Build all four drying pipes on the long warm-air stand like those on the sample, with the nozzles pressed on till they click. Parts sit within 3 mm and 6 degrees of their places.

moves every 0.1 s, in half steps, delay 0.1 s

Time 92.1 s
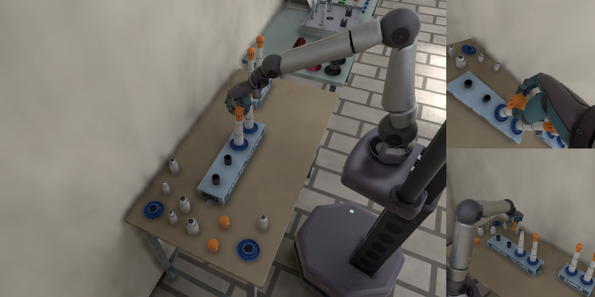C550 R500698470500600500407500536029t515523624i524567625m505567625r490542556l478542551e605611440

R501492574500516500500
R502510548
hold
R502508508502502500500
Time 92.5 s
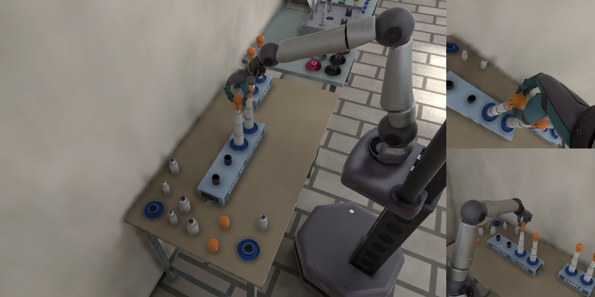C550 R500698478500600500409500541029t515523624i524567625m505567625r490542556l478542551e603612443

hold
hold
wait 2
R502502500498500502500
R502508500
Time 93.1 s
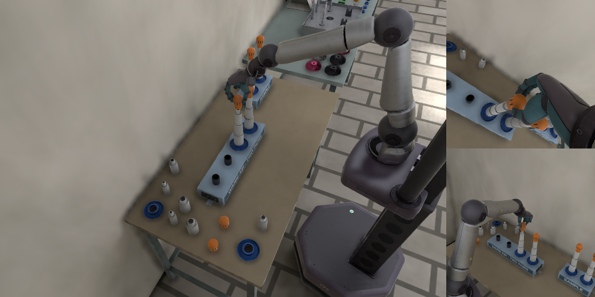C550 R500699478500600500409500541029t515523624i524567625m505567625r490542556l478542551e603612442

R504512500496500502500
R504512500498500502500
R504512500
R504512500t503532489r500501499
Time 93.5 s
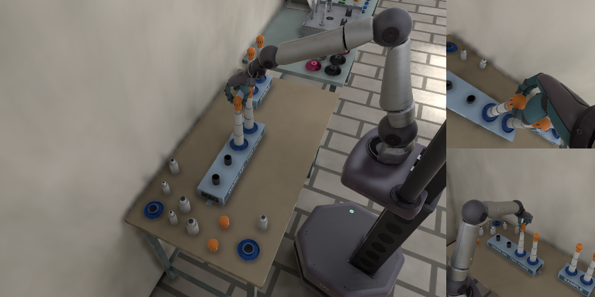C550 R500701478499600499409500541029t515523624i524567625m505567625r490542556l478542551e603612443

R502512500
R502512502
R502512500
R504512500
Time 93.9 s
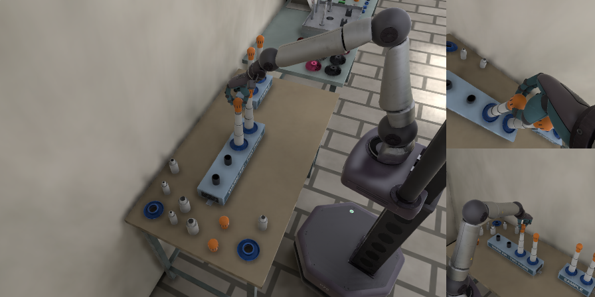C550 R499703478499600499409500541029t515523624i524567625m505567625r490543556l478542551e602613444

R504514500t503534487i498480493m500484493
R504516502t504539484i497478492m500482492
R504518500t505542481i497476491m500480491
R504514500t506544480i496475490m500479490
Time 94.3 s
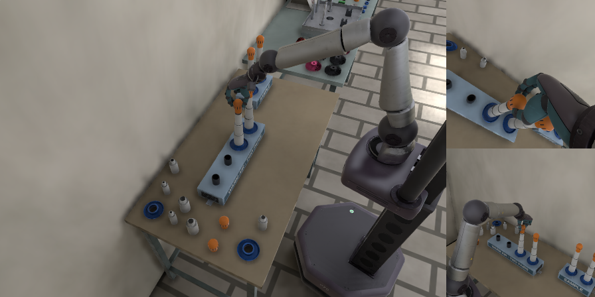C550 R499705478499600499409499542029t514523624i524566625m506567625r490543556l478542551e601613444

R504518500
R504520500
R504522500
hold
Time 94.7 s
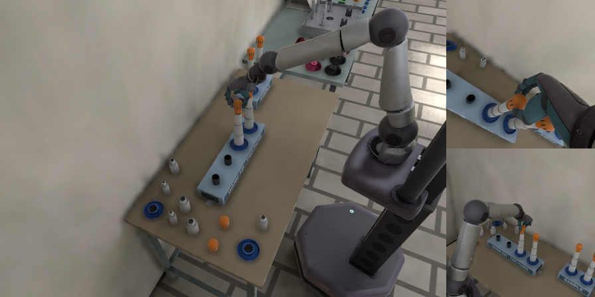C550 R500706478499600499409499542028t513523624i526565625m508567625r490543556l478542551e600613444

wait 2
R504512498t504524493i497488496m498489496
R504510498t500499500i500499500m500499500
R504504498t500498500i500502500m500502500
R504496500t500497500i500504500m501504500
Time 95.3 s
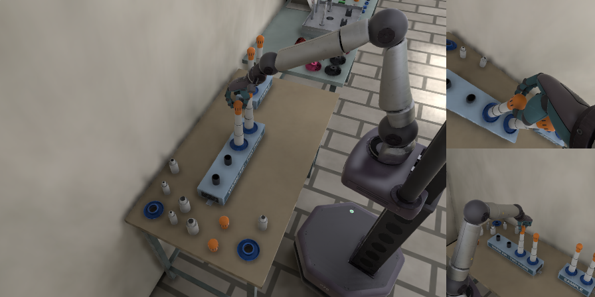C550 R499706478499600499409499542031t513521624i526566625m507568625r490543556l478542551e600613444

R502476500t501493500i500511500m500511500r500499502l500499501
R504454496t502483500i500522500m499522500r500497503l500498504
R505440476500496500500t502487500i498517500m499515500r500498506l500499503
R506442452500490500500t501493500i498509500m499507500r500499504l501499505
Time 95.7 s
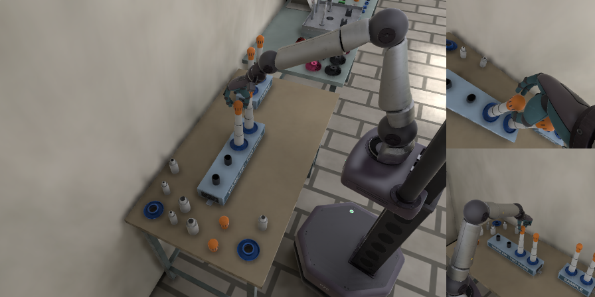C550 R500701477499600499409500541065t514507624i526586625m507587625r490540559l478540554e603612443

R505470418500482500500t501500500i498501500r500500503
R506506392500476500500t500501500r500500502l501499504
R507538376500474500500t500501500r500500502
R507556374500472500500r500500502
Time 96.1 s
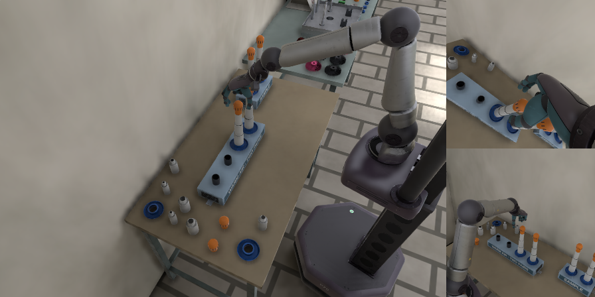C550 R500700461499600499405500530065t515507624i524587625m507587625r490540563l479539558e606610439

R507564376500474500500r500500502l500500501
R507568378500474500500r500500502
R509572380500474500500
R509574380500474500500
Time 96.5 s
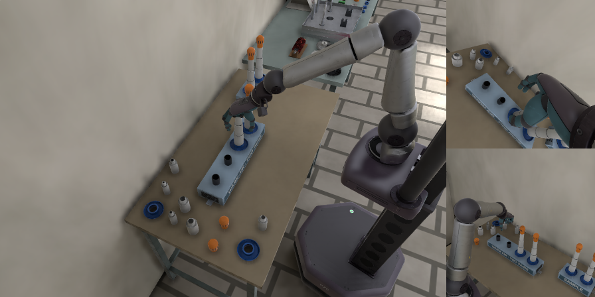C550 R501710442500600499401500517065t515507624i524587625m507587625r490540565l478539559e603611436

R509576382500474500500
R507576382500476500500
R507578384500476500500
R507578384500476500500
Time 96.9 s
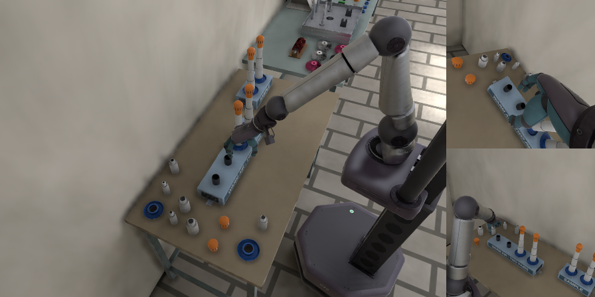C550 R502725420500600500400500500065t515507624i524587625m507587625r490540566l478539559e595614430

R508578386500476500500
R508580386500476502500
R508580388500476502500
R508582388500476502500
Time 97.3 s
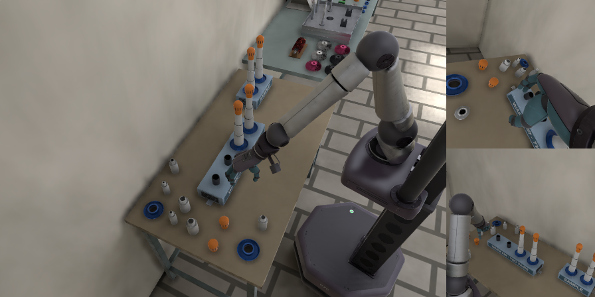C550 R502739400500600500401500486065t515507624i524587625m507587625r490540566l478539559e585619418

R508580388500476500500
R508582388500476500500
R508582388500476500500
R508582392500476500500
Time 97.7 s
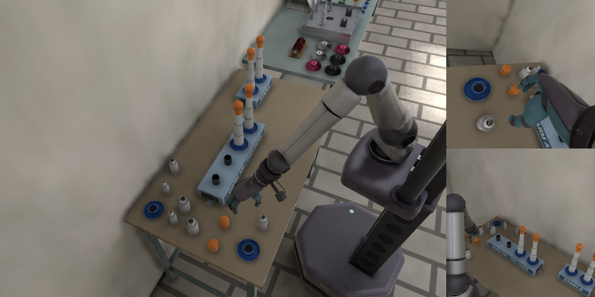C550 R503753381501600500404501472065t515507624i524587625m507587625r490540566l478539559e576628404

R506576400500478500500
R507566414498482502500
R505550434498486502500
R504534454498490502500
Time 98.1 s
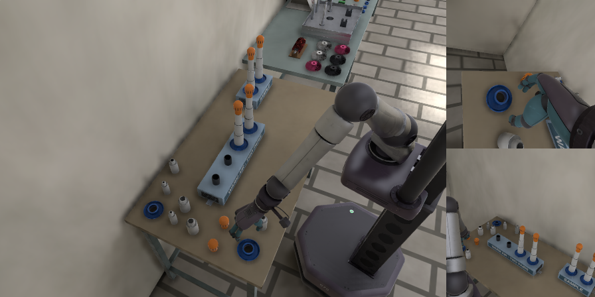C550 R504765365500600500408500461065t515507624i524587625m507587625r490540566l478539559e571637393

R503518474
hold
hold
hold
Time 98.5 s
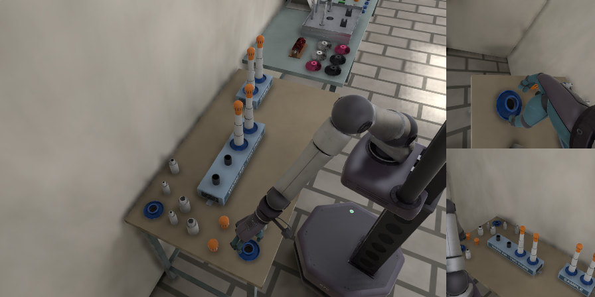C550 R504767362500600500409500459065t515507624i524587625m507587625r490540566l478539559e570639391

R502518500t500506500i500495500m500495500
R500538500
R502550500t500506500i500495500m500495500e485542469
R500544502t500505500i500495500m500495500
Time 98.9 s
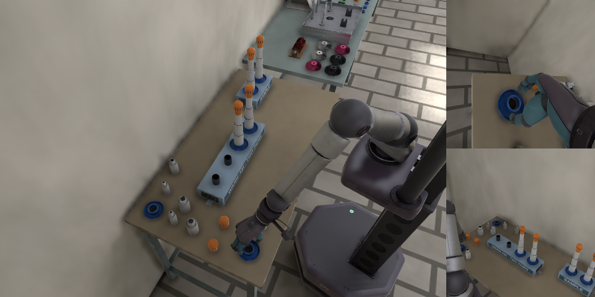C550 R504772362500600500409500459055t515512624i524582625m507582625r490540566l478539559e568643388

R502530502t500504500i500495500m500495500
R502518500t500504500i500495500m500495500
R502508500t500504500i500495500m500495500
Rt500504500i500495500m500495500
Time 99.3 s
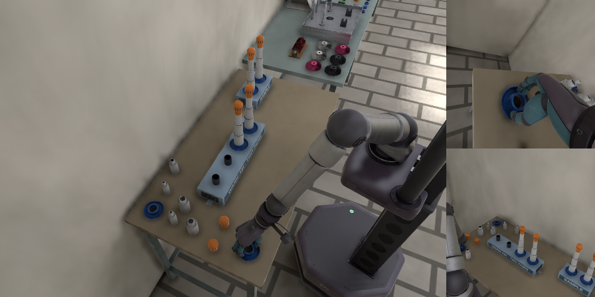C550 R504777362500600500409500459042t515518624i524575625m507575625r490540566l478539559e567647386

Rt500504500i500495500m500495500
Rt500504500i500495500m500495500
Rt500501500i500499500m500499500
Rt501518496i499492498m499492497r500500499l500500499
Rt503536488i498484495m499484493r500500497l501500497
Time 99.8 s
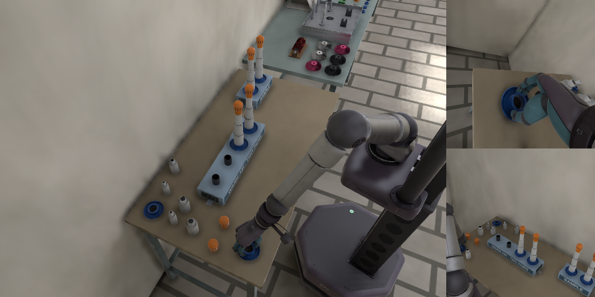C550 R504777362500600500409500459037t515520624i524571625m506572625r490540565l478539559e567647386

Rt505546480i497477492m499478490
R502492502t505544481r500500497
R502482502t505545481i497475492m499477491r500500497l501501498
R502464504l501501498
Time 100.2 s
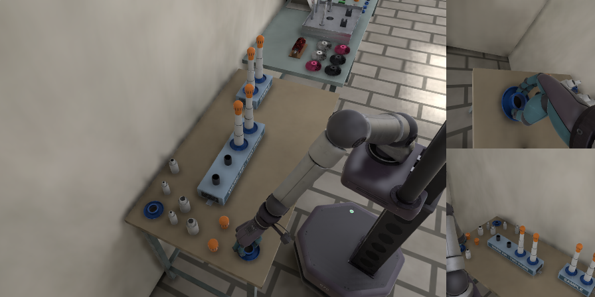C550 R504776362500600500409500459034t515522624i524572625m506570624r490540562l479539556e568646386

R500448510500502500500m500479492r500500497l500500498
R497432530500506500500m501480492r500501497l500500498
R492424552500512500500
R487424581500516500500r500501498l500501498
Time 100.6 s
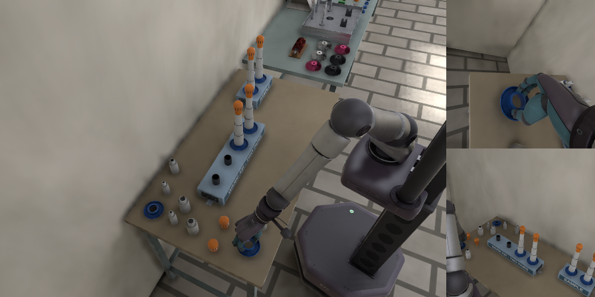C550 R503764368500600500407500463034t515521624i524571625m507570625r490541558l479540553e571638392

R484430601500520500500
R482440615500522500500
R481448619500524500500t506545480r500501499l500501499
R481458623500526498500
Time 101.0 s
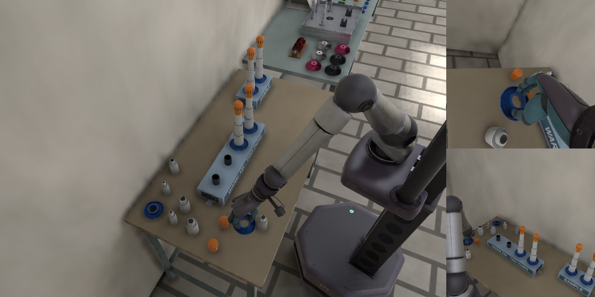C550 R499754387500600500403500475034t515521624i524571625m507570625r490541557l478541552e573630405

R479464623500526498500
R479468627500526500500r499501499
R479472627502526500500
R481476629502528500500
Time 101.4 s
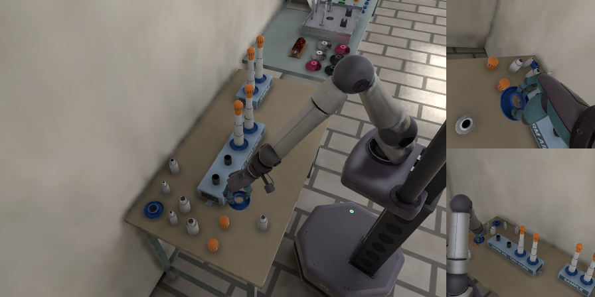C550 R495749408500600500400500490034t515521624i524571625m507570625r490542556l478541551e574626417

R479478629502528500500
R479482629500528500500
R479486629500526500500
R479492629500526500500
